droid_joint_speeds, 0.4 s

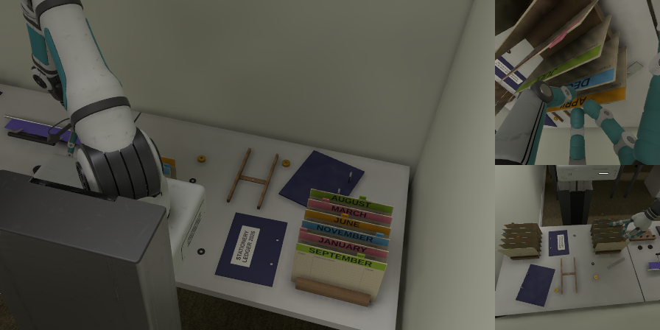R joints -46 44 106 -27 48 65, 431 259 184, 6 -42 -91, 100 4 5, 16, tips 0 -16 146, 113 -37 129, 9 12 146, -10 13 146, -111 -36 131. Torso joints 836. Base. Camera -487 -351 1135, 70 18 -69, 27 -96 2

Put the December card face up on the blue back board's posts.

[0.00, 0.11, -0.04, -0.03, -0.06, 0.04, 0.90, 0.000, 0.000, 0.000, 0.000, 0.000, 0.000, 0.000, 0.000, 0.000, 0.000, 0.000, 0.000, 0.000, 0.000, 0.000, 0.000, 0.000, 0.000, 0.000]
